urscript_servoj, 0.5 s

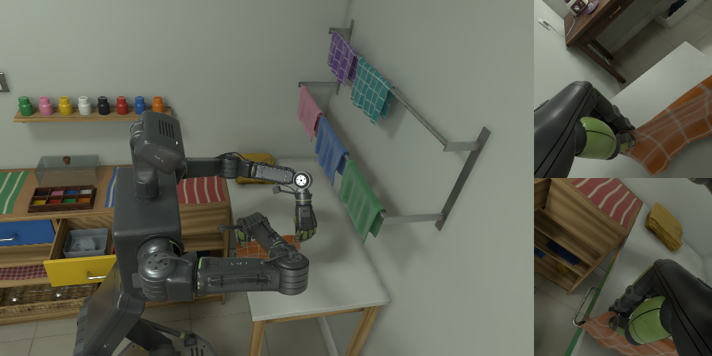R joints 93 13 -110 111 71 -33 21, 329 117 319, 1 4 -100, 6 100 4, 0, tips 15 33 125, 23 44 124, 4 49 126, -12 47 121, -28 49 109. L joints 67 27 -63 68 99 -77 -63, 541 94 319, 0 -3 -100, 9 100 -3, 0, tips 15 -38 125, 21 -50 125, 4 -48 126, -13 -47 122, -27 -49 109. Torso joints 471. Base. Camera 68 -857 1383, 25 76 -60, 96 -25 10
servoj([1.6238, 0.2310, -1.9156, 1.9457, 1.2430, -0.5838, 0.3651]) # right
rq_move(255) # right
set_thumb([0.015, 0.033, 0.125]) # right
set_index([0.023, 0.044, 0.124]) # right
set_middle([0.004, 0.049, 0.126]) # right
set_ring([-0.012, 0.047, 0.121]) # right
set_little([-0.028, 0.049, 0.109]) # right
servoj([1.1697, 0.4782, -1.1045, 1.1803, 1.7282, -1.3472, -1.1027]) # left
rq_move(255) # left
set_thumb([0.015, -0.038, 0.125]) # left
set_index([0.021, -0.050, 0.125]) # left
set_middle([0.004, -0.048, 0.126]) # left
set_ring([-0.013, -0.047, 0.122]) # left
set_little([-0.027, -0.049, 0.109]) # left
set_torso([0.471])
set_base([0.000, 0.000, 0.0000])

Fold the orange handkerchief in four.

servoj([1.6840, 0.3387, -1.8837, 2.0711, 1.2786, -0.6007, 0.3656]) # right
set_thumb([0.017, 0.058, 0.116]) # right
set_index([0.020, 0.036, 0.120]) # right
set_middle([0.005, 0.041, 0.122]) # right
servoj([1.2027, 0.4808, -1.0889, 1.2583, 1.7267, -1.3604, -0.9858]) # left
set_thumb([0.018, -0.064, 0.115]) # left
set_index([0.020, -0.037, 0.121]) # left
set_middle([0.005, -0.041, 0.122]) # left
set_little([-0.028, -0.049, 0.109]) # left
set_base([0.000, 0.000, -0.0001])
